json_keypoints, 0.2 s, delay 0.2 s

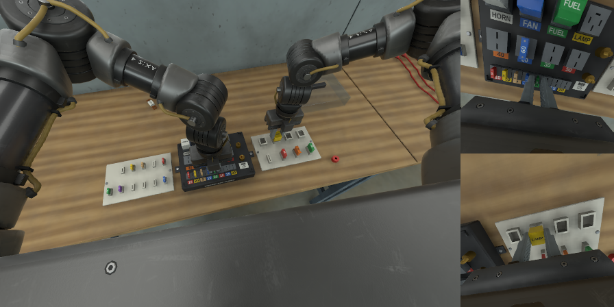R 470 -244 43, 0 0 -100, 6 -100 0, 27. L 363 3 62, 0 0 -100, 6 -100 0, 13. Base. Camera 115 -11 604, 47 -8 -88, -16 -99 0
{"right": {"points": [470.1, -244.2, 162.7, 468.8, -221.1, 42.6, 471.9, -267.7, 42.7]}, "left": {"points": [363.7, 2.2, 182.3, 364.3, -14.0, 62.3, 362.2, 19.1, 62.4]}, "base": [0.0, 0.0, 0.000]}

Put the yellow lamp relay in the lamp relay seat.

{"right": {"points": [471.4, -222.6, 210.4, 471.1, -212.7, 90.4, 472.4, -232.9, 90.4]}, "left": {"points": [375.0, 28.0, 215.1, 375.5, 11.8, 95.1, 373.5, 44.8, 95.2]}}
